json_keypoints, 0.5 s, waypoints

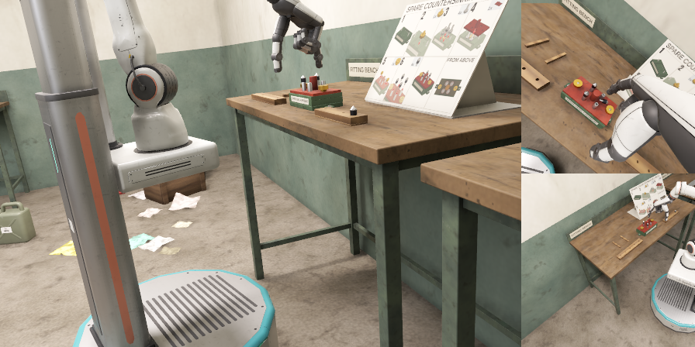R 423 -200 995, -9 9 -99, 99 -11 -10, 80, tips 21 6 177, 41 156 172, 8 57 91, -14 54 84, -31 53 77. Base. Camera -375 -1227 1058, 50 82 -28, 83 -55 -11
{"arm": {"points": [432.9, -210.2, 1113.8, 373.1, -194.4, 999.5, 471.9, -205.3, 990.0], "thumb": [20.9, 5.6, 176.9], "index": [41.2, 156.4, 172.3], "middle": [7.5, 57.3, 90.8], "ring": [-13.7, 53.9, 83.7], "little": [-31.3, 53.5, 77.2]}, "base": [0.0, 0.0, 0.000]}

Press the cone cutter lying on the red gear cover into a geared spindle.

{"arm": {"points": [510.9, -205.2, 1112.8, 466.6, -202.3, 990.7, 565.6, -209.1, 995.0], "thumb": [21.0, 5.8, 176.9], "index": [40.8, 156.1, 172.3], "middle": [7.5, 57.3, 90.7], "ring": [-13.8, 54.0, 83.6], "little": [-31.1, 53.7, 77.6]}}
